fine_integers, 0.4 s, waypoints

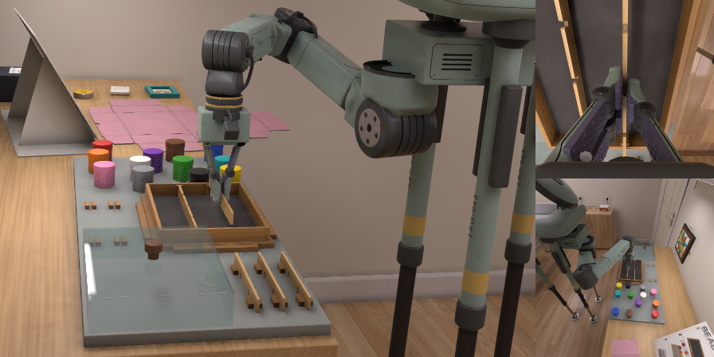R 535 -6 74, 0 4 -100, -100 1 0, 3. Base. Camera 816 1448 576, -23 -92 -30, -97 22 6
53455,-565,7436,-21924,22052,485,347,0,0,0

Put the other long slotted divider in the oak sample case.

53451,-603,6412,-21950,22061,379,0,-41,-38,-2
